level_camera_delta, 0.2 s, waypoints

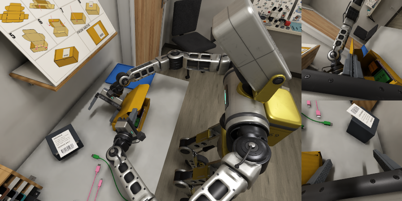R -221 682 496, -53 66 -52, -84 -50 22, 110. L -42 577 433, 25 0 97, 35 93 -9, 2. Base. Camera 770, 3 75 66, 100 -5 0

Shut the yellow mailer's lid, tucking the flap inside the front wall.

R500494500503499510501 L506538498523500584499 B499500500
